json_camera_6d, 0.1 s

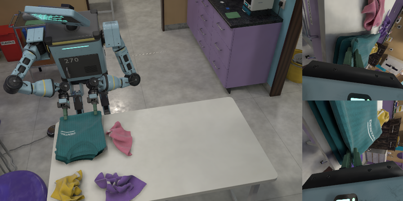R -557 117 1915, 14 97 -20, 6 -21 -98, 8. L -366 86 1935, 15 97 -19, 6 -20 -98, 7. Base. Camera 2172, -5 -76 -65
{"right": {"position": [-0.557, 0.117, 1.915], "rotation": [0.988, -0.129, 0.084, 0.056, -0.209, -0.976], "gripper": 0.008}, "left": {"position": [-0.366, 0.086, 1.935], "rotation": [0.987, -0.132, 0.091, 0.063, -0.203, -0.977], "gripper": 0.007}, "base": [0.000, 0.000, 0.000]}

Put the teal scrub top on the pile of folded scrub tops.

{"right": {"position": [-0.557, 0.118, 1.918], "rotation": [0.988, -0.125, 0.087, 0.059, -0.209, -0.976], "gripper": 0.007}, "left": {"position": [-0.366, 0.088, 1.939], "rotation": [0.987, -0.132, 0.092, 0.064, -0.202, -0.977], "gripper": 0.005}, "base": [0.000, 0.000, 0.000]}
